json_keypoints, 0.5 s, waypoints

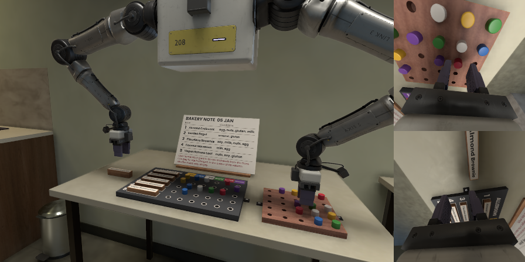R -30 -404 117, 0 0 -100, -100 -4 0, 39. L -13 335 56, 0 0 -100, 100 3 0, 34. Camera 698 223 372, -92 -34 -16, -35 94 2
{"right": {"points": [-30.1, -404.3, 237.2, -0.4, -402.8, 117.2, -59.8, -404.9, 117.2]}, "left": {"points": [-13.5, 335.0, 175.7, 13.8, 336.0, 55.7, -40.4, 334.4, 55.6]}}

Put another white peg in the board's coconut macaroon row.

{"right": {"points": [-30.4, -403.8, 237.5, -0.7, -402.7, 117.5, -60.1, -404.8, 117.5]}, "left": {"points": [-15.2, 368.3, 158.3, 11.9, 369.6, 38.3, -42.3, 367.9, 38.3]}}
